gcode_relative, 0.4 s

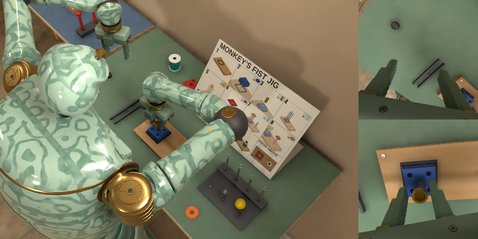R 354 26 79, -1 2 -100, 14 -99 -2, 34. L 399 294 198, 0 1 -100, 48 -88 0, 66. Base. Camera -83 -549 1158, 39 41 -83, 73 -68 1

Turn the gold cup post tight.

T1 G91 G1 X-1.4 Y-2.1 Z-0.1 A-0.1 B-0.1 C47.3 S34.4
